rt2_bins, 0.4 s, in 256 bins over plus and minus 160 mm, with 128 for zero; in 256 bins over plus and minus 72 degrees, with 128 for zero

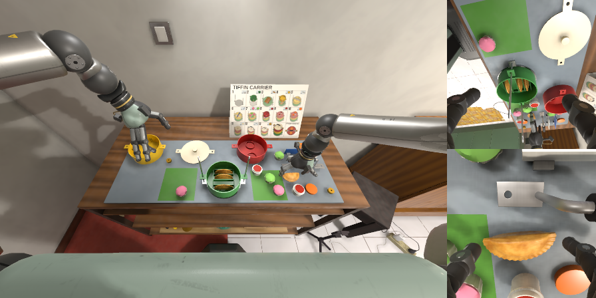R 489 -336 42, -1 2 -100, 8 -100 -2, 95, tips 0 -57 145, 23 103 129, 0 56 147, -23 102 129. L 509 235 281, -4 -37 -93, 97 -24 6, 95, tips 0 57 145, 23 -102 130, 0 -56 146, -23 -102 129. Base. Head 0 52. Camera 131 0 696, 61 0 -79, 0 -100 0

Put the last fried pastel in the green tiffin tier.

0 128 128 119 128 128 128 62 128 128 128 128 128 128 128 128 128 128 128 128 128 128 128 128 128 128 61 128 128 128 128 128 128 128 128 128 128 128 128 128 128 128 128 128
